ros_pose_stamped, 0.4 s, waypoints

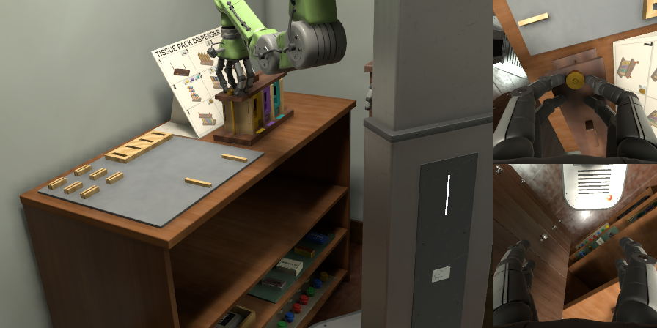R 261 -143 126, 0 0 -100, 0 100 0, 126, tips 18 -74 147, 18 74 147, -18 74 147, -18 -74 147. L 501 240 166, 0 0 -100, 91 40 0, 29, tips 18 22 147, 18 -23 147, -18 -22 147, -18 23 146. Base. Camera -1103 723 672, 87 -27 -41, -32 -94 -7
right_pose: {position: {x: 0.2607, y: -0.1435, z: 0.1261}, orientation: {x: 0.001, y: 1.000, z: -0.001, w: 0.000}}
right_gripper: {position: 0.1261}
right_thumb: {thumb_x: 0.0184, thumb_y: -0.0738, thumb_z: 0.1467}
right_index: {index_x: 0.0184, index_y: 0.0737, index_z: 0.1467}
right_middle: {middle_x: -0.0184, middle_y: 0.0737, middle_z: 0.1467}
right_ring: {ring_x: -0.0184, ring_y: -0.0737, ring_z: 0.1467}
left_pose: {position: {x: 0.5008, y: 0.2403, z: 0.1662}, orientation: {x: -0.546, y: -0.838, z: 0.000, w: 0.001}}
left_gripper: {position: 0.0290}
left_thumb: {thumb_x: 0.0184, thumb_y: 0.0222, thumb_z: 0.1469}
left_index: {index_x: 0.0184, index_y: -0.0228, index_z: 0.1465}
left_middle: {middle_x: -0.0184, middle_y: -0.0225, middle_z: 0.1468}
left_ring: {ring_x: -0.0184, ring_y: 0.0226, ring_z: 0.1464}
base: {forward: 0.0000, left: 0.0000, turn_left: 0.000}

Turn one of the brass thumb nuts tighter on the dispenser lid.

right_pose: {position: {x: 0.2607, y: -0.1427, z: 0.1262}, orientation: {x: 0.002, y: 1.000, z: 0.000, w: -0.001}}
left_pose: {position: {x: 0.5004, y: 0.2408, z: 0.1653}, orientation: {x: -0.548, y: -0.837, z: 0.000, w: 0.001}}
left_gripper: {position: 0.0049}
left_thumb: {thumb_x: 0.0183, thumb_y: 0.0017, thumb_z: 0.1389}
left_index: {index_x: 0.0184, index_y: 0.0048, index_z: 0.1350}
left_middle: {middle_x: -0.0184, middle_y: 0.0050, middle_z: 0.1353}
left_ring: {ring_x: -0.0184, ring_y: -0.0042, ring_z: 0.1354}
base: {forward: 0.0002, left: -0.0001, turn_left: 0.000}
